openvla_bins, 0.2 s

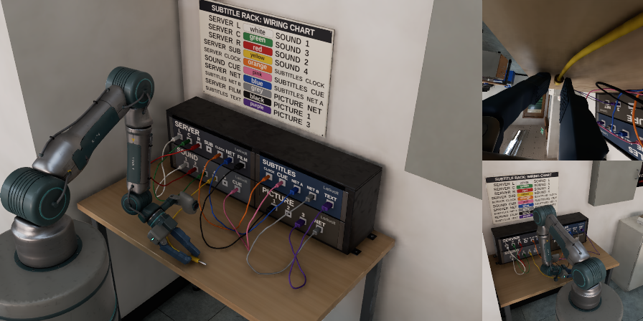R -145 292 1734, 74 67 -8, 57 -56 60, 22. Base. Camera 1170, -1 -85 -52

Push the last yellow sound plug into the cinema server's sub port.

128 129 128 129 128 129 23 128 128 128
